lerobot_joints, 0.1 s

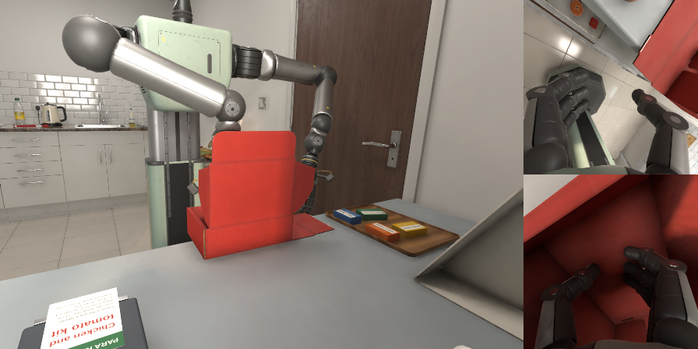R joints 82 11 -110 89 -68 -8 14, 472 -20 839, 0 0 -100, -90 44 0, 32, tips 0 -24 143, 23 26 145, 0 25 145, -23 25 145. L joints 81 83 -130 121 -21 -7 -128, 360 295 831, 25 -44 -87, 43 -75 50, 59, tips 0 39 145, 23 -38 146, 0 -38 147, -23 -38 147. Torso joints 802. Base. Camera 1075 -290 1146, -83 50 -22, 51 86 3
{"right_j1.pos": 81.7, "right_j2.pos": 11.3, "right_j3.pos": -109.9, "right_j4.pos": 89.2, "right_j5.pos": -68.3, "right_j6.pos": -7.9, "right_j7.pos": 13.8, "right_grip.pos": 25, "right_thumb_x.pos": 0.0, "right_thumb_y.pos": -24.1, "right_thumb_z.pos": 143.4, "right_index_x.pos": 23.0, "right_index_y.pos": 26.0, "right_index_z.pos": 145.2, "right_middle_x.pos": 0.0, "right_middle_y.pos": 25.3, "right_middle_z.pos": 145.1, "right_ring_x.pos": -23.0, "right_ring_y.pos": 24.9, "right_ring_z.pos": 145.1, "left_j1.pos": 81.0, "left_j2.pos": 82.9, "left_j3.pos": -129.5, "left_j4.pos": 121.1, "left_j5.pos": -20.9, "left_j6.pos": -6.5, "left_j7.pos": -128.1, "left_grip.pos": 47, "left_thumb_x.pos": 0.0, "left_thumb_y.pos": 39.4, "left_thumb_z.pos": 145.0, "left_index_x.pos": 23.0, "left_index_y.pos": -37.6, "left_index_z.pos": 146.5, "left_middle_x.pos": 0.0, "left_middle_y.pos": -37.6, "left_middle_z.pos": 146.6, "left_ring_x.pos": -23.0, "left_ring_y.pos": -37.6, "left_ring_z.pos": 146.7, "t1.pos": 802.0, "forward.pos": 0.0, "left.pos": 0.0, "turn_left.pos": 0.0}

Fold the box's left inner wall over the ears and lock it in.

{"right_j1.pos": 80.7, "right_j2.pos": 11.0, "right_j3.pos": -110.7, "right_j4.pos": 88.1, "right_j5.pos": -67.4, "right_j6.pos": -8.5, "right_j7.pos": 13.2, "right_grip.pos": 30, "right_thumb_x.pos": 0.0, "right_thumb_y.pos": -28.5, "right_thumb_z.pos": 145.0, "right_index_x.pos": 23.0, "right_index_y.pos": 27.3, "right_index_z.pos": 146.3, "right_middle_x.pos": 0.0, "right_middle_y.pos": 27.7, "right_middle_z.pos": 146.2, "right_ring_x.pos": -23.0, "right_ring_y.pos": 27.5, "right_ring_z.pos": 146.3, "left_j1.pos": 69.8, "left_j2.pos": 82.3, "left_j3.pos": -134.0, "left_j4.pos": 114.5, "left_j5.pos": 5.1, "left_j6.pos": 3.0, "left_j7.pos": -132.8, "left_grip.pos": 47, "left_thumb_x.pos": 0.0, "left_thumb_y.pos": 38.8, "left_thumb_z.pos": 145.0, "left_index_x.pos": 23.0, "left_index_y.pos": -37.9, "left_index_z.pos": 146.5, "left_middle_x.pos": 0.0, "left_middle_y.pos": -37.2, "left_middle_z.pos": 146.6, "left_ring_x.pos": -23.0, "left_ring_y.pos": -37.8, "left_ring_z.pos": 146.7, "t1.pos": 801.1, "forward.pos": 0.0, "left.pos": 0.0, "turn_left.pos": 0.0}
